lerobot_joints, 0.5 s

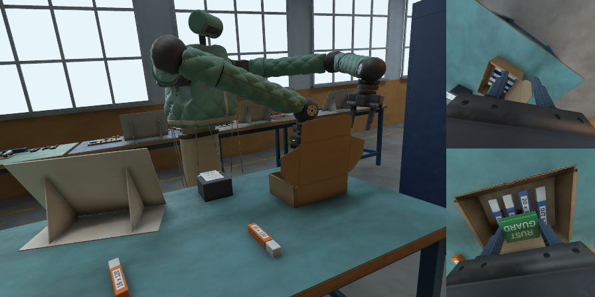R joints 93 23 -117 94 90 -64 82, 783 -6 912, 0 0 -100, 19 98 0, 67. L joints 89 41 -98 88 100 -78 -38, 860 207 1034, -10 -16 -98, 99 12 -12, 50. Torso joints 788. Base. Camera 1352 -714 1203, -83 51 -22, 54 84 -10
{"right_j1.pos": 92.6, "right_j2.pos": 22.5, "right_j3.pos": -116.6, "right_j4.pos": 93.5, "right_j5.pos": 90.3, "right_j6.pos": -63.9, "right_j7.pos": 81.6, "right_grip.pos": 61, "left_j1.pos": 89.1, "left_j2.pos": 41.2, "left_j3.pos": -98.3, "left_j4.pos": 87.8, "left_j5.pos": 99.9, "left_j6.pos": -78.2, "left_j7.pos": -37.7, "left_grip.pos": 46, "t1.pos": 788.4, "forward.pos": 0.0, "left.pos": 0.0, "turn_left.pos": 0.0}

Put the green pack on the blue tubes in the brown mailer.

{"right_j1.pos": 92.6, "right_j2.pos": 22.6, "right_j3.pos": -116.6, "right_j4.pos": 93.5, "right_j5.pos": 90.4, "right_j6.pos": -64.0, "right_j7.pos": 82.1, "right_grip.pos": 52, "left_j1.pos": 87.1, "left_j2.pos": 39.1, "left_j3.pos": -95.1, "left_j4.pos": 78.6, "left_j5.pos": 106.1, "left_j6.pos": -83.0, "left_j7.pos": -62.3, "left_grip.pos": 46, "t1.pos": 789.0, "forward.pos": 0.0, "left.pos": 0.0, "turn_left.pos": 0.0}
